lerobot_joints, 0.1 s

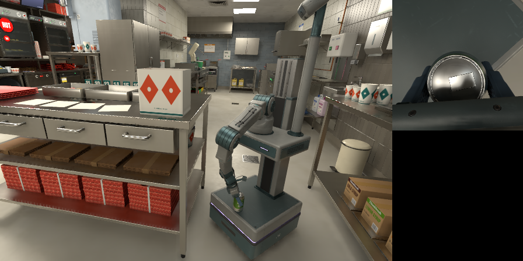R joints -17 101 -15 115 112 40 -69, 195 28 328, -36 27 -89, 61 79 -1, 65. Torso joints 379. Camera 1031 744 1171, -53 -78 -34, -83 55 2
{"j1.pos": -17.1, "j2.pos": 100.7, "j3.pos": -14.9, "j4.pos": 114.7, "j5.pos": 112.4, "j6.pos": 39.9, "j7.pos": -68.5, "grip.pos": 59, "t1.pos": 378.6}

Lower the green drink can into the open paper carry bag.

{"j1.pos": -17.1, "j2.pos": 100.7, "j3.pos": -14.9, "j4.pos": 114.7, "j5.pos": 112.3, "j6.pos": 39.9, "j7.pos": -68.4, "grip.pos": 50, "t1.pos": 378.6}
